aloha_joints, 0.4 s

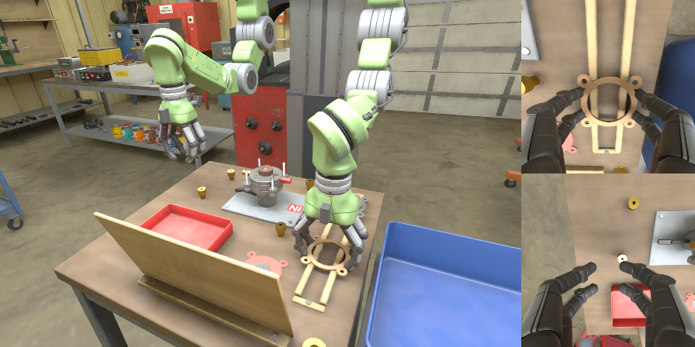R joints 2 -13 46 86 107 163 15, 451 -211 947, 0 0 -100, 0 100 0, 32, tips 18 -24 146, 18 24 147, -18 24 146, -18 -24 146. L joints 0 11 20 67 138 121 48, 541 199 841, 0 0 -100, 0 100 0, 71, tips 18 45 147, 18 -42 147, -18 -42 147, -18 44 146. Torso joints 788. Base. Camera 975 296 1251, -78 -42 -47, -45 89 -5
[0.005, 0.197, 0.352, 1.166, 2.416, 2.117, 0.841, 0.56, 0.018, 0.045, 0.147, 0.018, -0.042, 0.147, -0.018, -0.042, 0.147, -0.018, 0.044, 0.146, 0.036, -0.234, 0.800, 1.493, 1.866, 2.840, 0.255, 0.25, 0.018, -0.024, 0.146, 0.018, 0.024, 0.147, -0.018, 0.024, 0.146, -0.018, -0.024, 0.146, 0.788, 0.000, 0.000, 0.000]

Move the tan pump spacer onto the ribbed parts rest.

[0.006, 0.196, 0.353, 1.167, 2.416, 2.118, 0.839, 0.60, 0.018, 0.048, 0.147, 0.018, -0.045, 0.147, -0.018, -0.045, 0.147, -0.018, 0.047, 0.147, -0.186, -0.298, 0.894, 1.474, 1.823, 2.884, 0.434, 0.26, 0.018, -0.024, 0.146, 0.018, 0.025, 0.146, -0.018, 0.024, 0.146, -0.018, -0.024, 0.146, 0.788, 0.000, 0.000, 0.000]
